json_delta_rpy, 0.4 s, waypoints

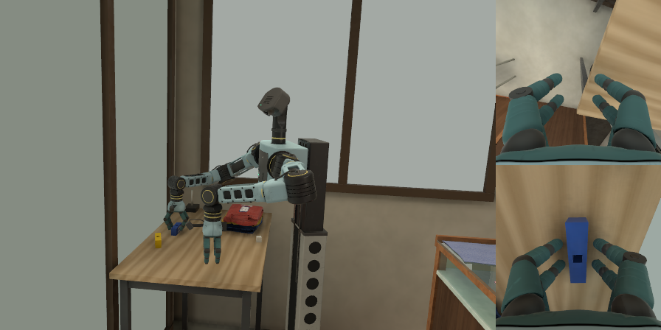R 494 -229 831, 0 0 -100, 97 -25 0, 42, tips 18 -30 131, 19 29 131, -19 29 131, -19 -29 131. L 358 357 917, 1 0 -100, 0 -100 0, 45, tips 18 30 131, 19 -31 131, -19 -31 131, -19 31 131. Base. Camera 448 1626 1450, -16 -97 -16, -99 15 4

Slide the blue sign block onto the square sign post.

{"right": {"position": {"x": -0.1, "y": 0.1, "z": -0.1}, "grip": 0.27, "thumb": {"thumb_x": 0.0, "thumb_y": 8.0, "thumb_z": 0.0}, "index": {"index_x": 0.0, "index_y": -6.0, "index_z": 0.0}, "middle": {"middle_x": 0.0, "middle_y": -6.5, "middle_z": 0.0}, "ring": {"ring_x": 0.0, "ring_y": 6.5, "ring_z": 0.0}}, "left": {"position": {"x": 0.0, "y": -0.1, "z": 0.0}, "thumb": {"thumb_x": 0.0, "thumb_y": -0.2, "thumb_z": 0.0}, "index": {"index_x": 0.0, "index_y": 0.1, "index_z": -0.1}, "middle": {"middle_x": 0.0, "middle_y": -0.1, "middle_z": 0.3}, "ring": {"ring_x": 0.0, "ring_y": 0.3, "ring_z": -0.1}}, "base": {"forward": -0.1, "left": 0.1, "turn_left": 0.0}}
